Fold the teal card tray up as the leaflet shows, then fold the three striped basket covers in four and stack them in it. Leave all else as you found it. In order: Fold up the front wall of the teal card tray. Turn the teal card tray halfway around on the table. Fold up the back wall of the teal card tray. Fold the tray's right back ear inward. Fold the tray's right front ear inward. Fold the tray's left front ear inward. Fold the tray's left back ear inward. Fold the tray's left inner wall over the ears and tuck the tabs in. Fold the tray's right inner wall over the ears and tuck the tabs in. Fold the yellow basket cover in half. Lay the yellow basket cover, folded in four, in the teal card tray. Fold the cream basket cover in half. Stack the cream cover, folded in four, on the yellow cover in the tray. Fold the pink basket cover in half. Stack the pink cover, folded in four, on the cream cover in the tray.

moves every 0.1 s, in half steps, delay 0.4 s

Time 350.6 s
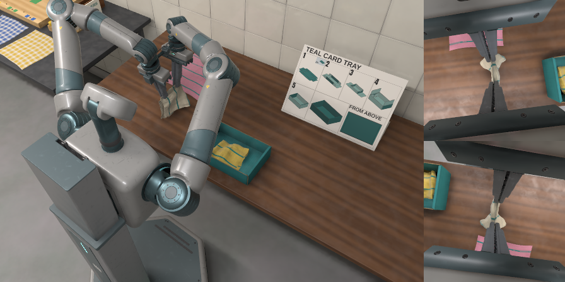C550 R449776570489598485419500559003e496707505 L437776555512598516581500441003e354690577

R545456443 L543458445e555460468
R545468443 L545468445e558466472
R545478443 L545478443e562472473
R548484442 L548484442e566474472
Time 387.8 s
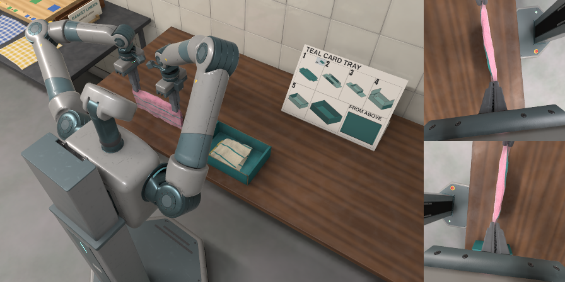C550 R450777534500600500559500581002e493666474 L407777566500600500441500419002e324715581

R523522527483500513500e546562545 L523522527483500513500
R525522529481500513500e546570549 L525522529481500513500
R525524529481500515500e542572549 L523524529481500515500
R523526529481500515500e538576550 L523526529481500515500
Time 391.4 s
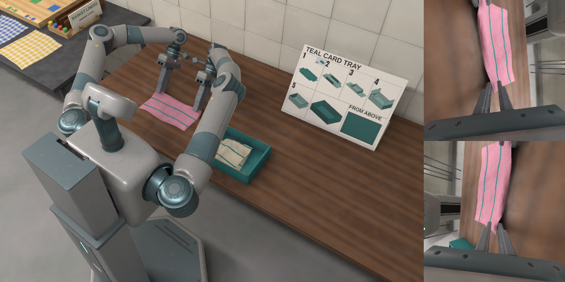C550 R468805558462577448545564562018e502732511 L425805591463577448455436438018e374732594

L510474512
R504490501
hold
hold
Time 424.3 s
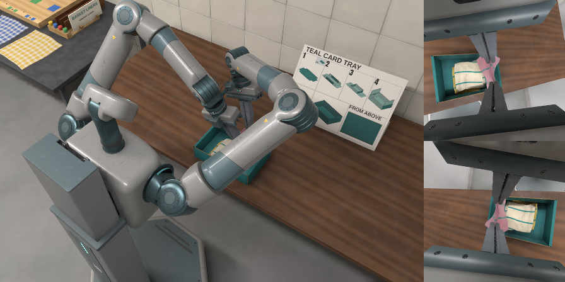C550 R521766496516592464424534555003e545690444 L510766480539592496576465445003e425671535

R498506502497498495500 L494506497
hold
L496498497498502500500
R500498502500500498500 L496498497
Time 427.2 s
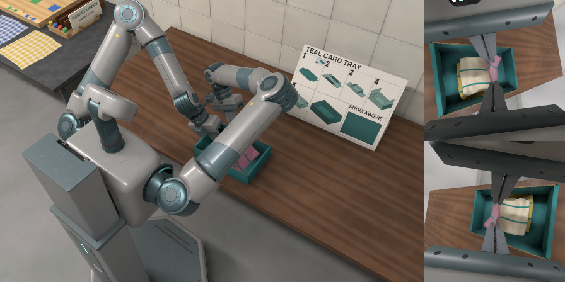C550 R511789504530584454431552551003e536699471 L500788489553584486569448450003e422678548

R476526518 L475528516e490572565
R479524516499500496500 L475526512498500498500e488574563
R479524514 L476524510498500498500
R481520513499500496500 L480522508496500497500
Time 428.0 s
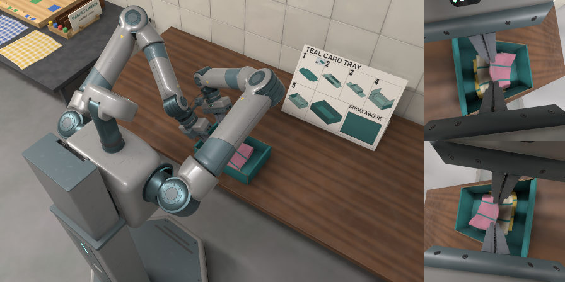C550 R502798510532582452433555549003e529705483 L491798495555582484568445451003e419698568

hold
hold
hold
R502496498500500500514 L499496494500502500514
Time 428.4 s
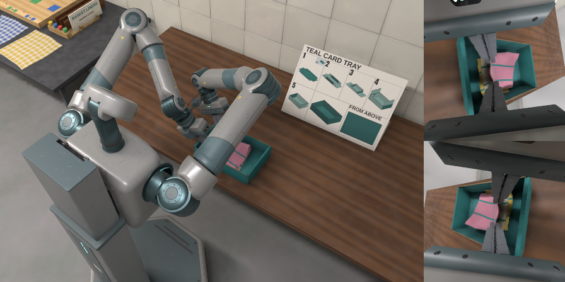C550 R501800511533581452433556549003e527707486 L490800496556581483567444452003e418701571

R505494497 L501494492
R505492495 L503492494
R503490496 L503490496
R498484500e494488499 L496486497
R493476507 L490478500
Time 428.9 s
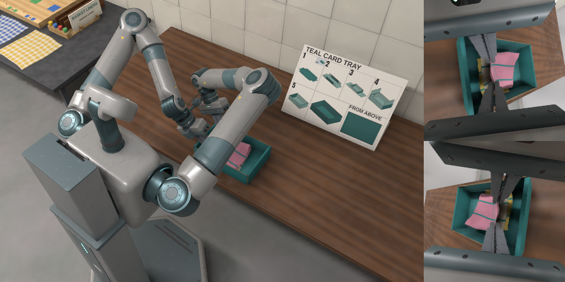C550 R501800511533581452433556549003e527707486 L490800496556581483567444452006e418701571

R487464516 L477466504
R481454525502500500508 L470454507502500500507
R481446527507500507500 L466448508507500507500e453416467
R481444527513500517500 L464446508513500517500e462386434
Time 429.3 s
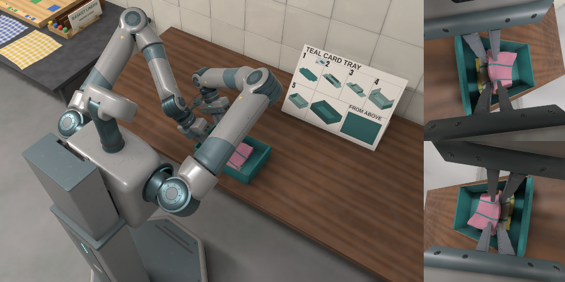C550 R502799511533581452433556549017e527705485 L490799495555581483567444451017e417700570

R483442525518500524500 L466444506518500524500e465370406
R481442525521500528521 L468440506521500528522
R480442529523500531500 L468440510523500531500
R478442530524500533500 L465442512524498533500
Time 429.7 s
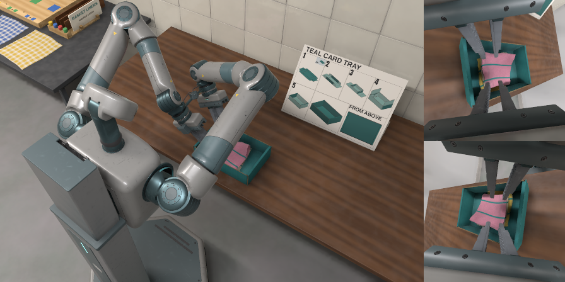C550 R499792515532582453433555549025e525702485 L486792497555582484567445450024e411692568

R478444532524500533500 L465446514522498533500
R478448530523500531500 L465450514522500533500e500474465
R481454527521500528500 L469454515521500530500
R482462521520500524500 L473460513520500526500
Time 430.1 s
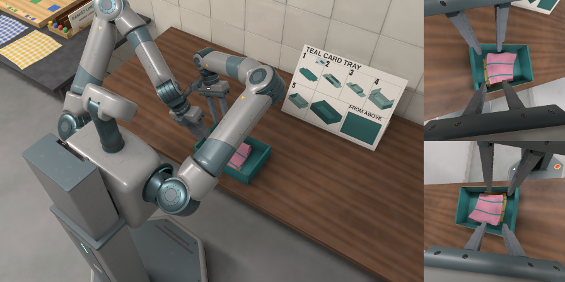C550 R496782520518591463425537555046e530698477 L480782498542591494574462445046e405671552

R487474514513500517500 L482474507513500519500
hold
hold
hold
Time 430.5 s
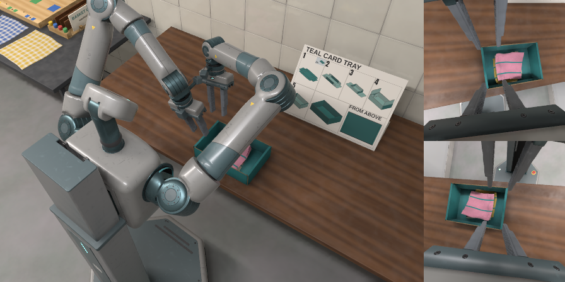C550 R492773525501597476420515558046e536697469 L475773501524597507580485442046e404665545

hold
hold
R498498498
hold
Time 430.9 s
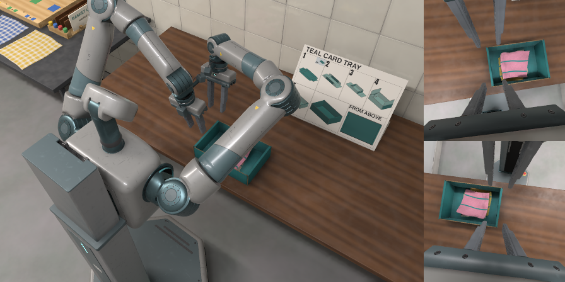C550 R491770527493598482419505559046e538698467 L473770502515598512581495441046e405664542

R496500499
hold
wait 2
R513500486502500500492 L471492513500500502514
R527502475506500499500 L444484526499500504500
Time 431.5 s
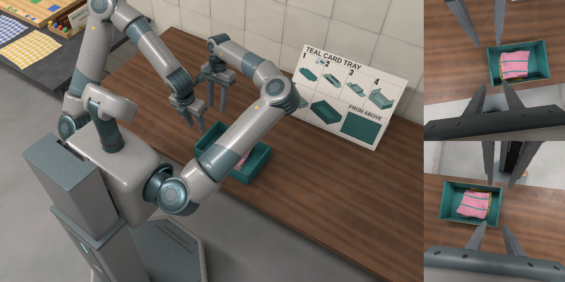C550 R491770527493598482419506559046e538698467 L473770502515598512581495441046e405664542

R540504463508500500500 L421478540499500508500
R542508459511500498500 L412476547498500510510e416506549
R547514456511500498500 L412478559498500510500e408514556
R549518454511500498500 L414482569496500509500e403524561
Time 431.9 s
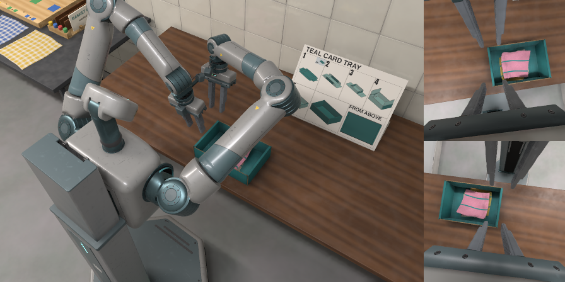C550 R492771526493598482419505559038e539698466 L470769503515598512581495441059e405663543

R548522452511500498500 L416486578494500509500e397536570
R543524453511500496500 L417488584492500509500e393546572
R541530453509500496500 L419490587492500509500e392552567
R539534454507500495500 L421490587492500509500e393558561
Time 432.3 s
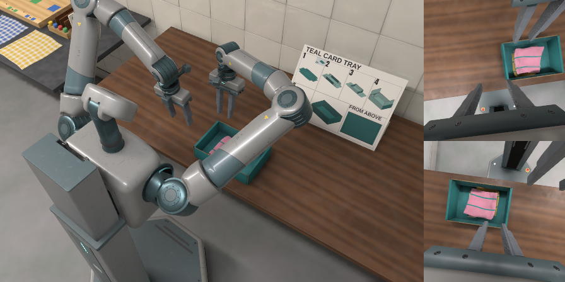C550 R500773519494599488420502559038e546699456 L456765512510599511581498441070e390664551

R537540456507500495500 L427492586492500509500e401558553
R532544459507500495500 L431494585492500509500e406558544
R527544464507500495500 L438496580495500507500
R522540468505498495500 L446498571495500505500
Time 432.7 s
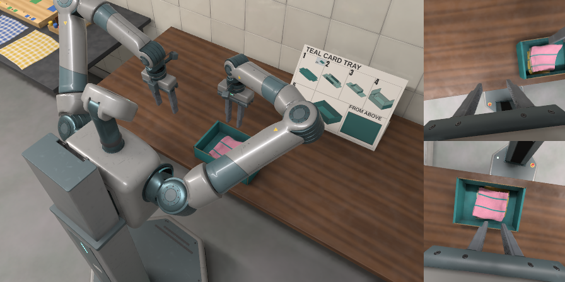C550 R508777511496600495420500559038e552702443 L442764527506600506581499441070e371671563

R514526478 L463498548497500504500
R506512489
hold
R500500498
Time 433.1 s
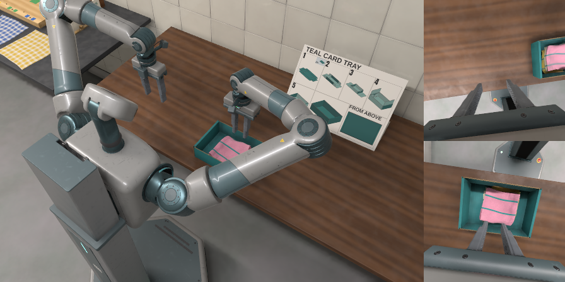C550 R513784505498600499420499559038e557707434 L431763540502600501581499441070e353681571

hold
R498502498
R498520498e501504504
R498542498
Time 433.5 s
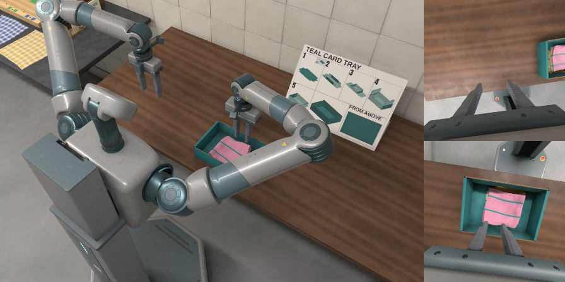C550 R515788503500600500419500559038e559709431 L427763546501600500581499441070e346686573

R500556498
R500558500
R500552500
R498548500
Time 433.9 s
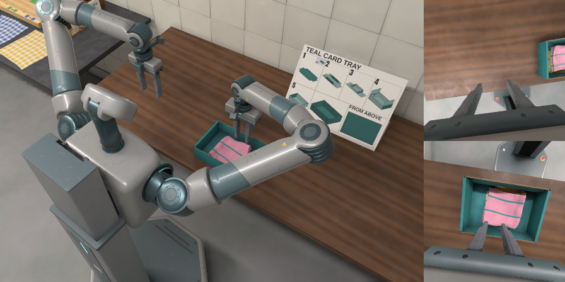C550 R515790503500600500419500559038e559709431 L427763546500600500581500441070e347686573

R498540498
R498534498
R498526498
R500520498
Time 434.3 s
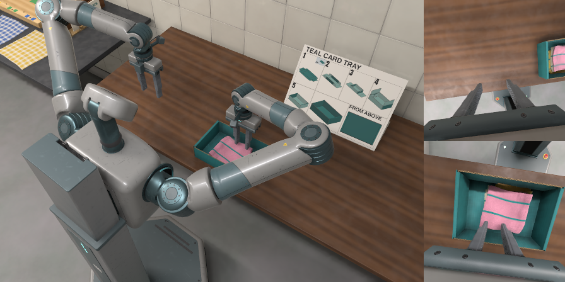C550 R515799503500600499419500559038e560714433 L427763546500600500581500441070e347686573

hold
hold
hold
hold
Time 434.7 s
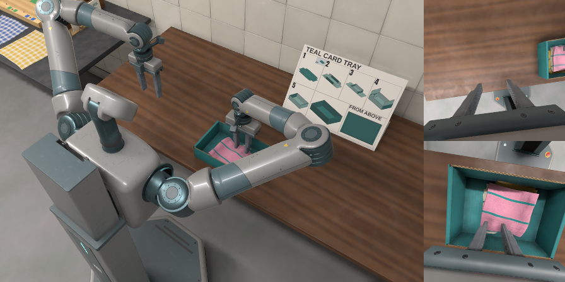C550 R515806503500600500419500559038e561718434 L427763546500600500581500441070e347686573

R498498498
R498492498
R498482498
R500470498
R500456500e493472493
R498444500502500498512
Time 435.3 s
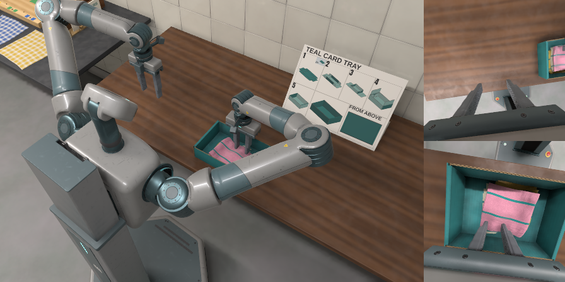C550 R515806503500600500419500559038e561718434 L427763546500600500581500441070e347686573

R500432500
R502422498500500500531
R506410499
R508402500
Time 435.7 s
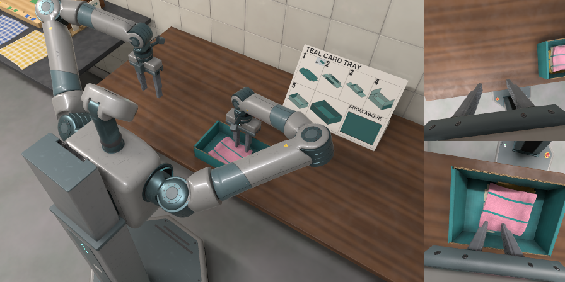C550 R515803503500600500419500559038e561716433 L427763546500600500581500441070e347686573

R512398502
R515398505e482456486
R519406506
R519416506
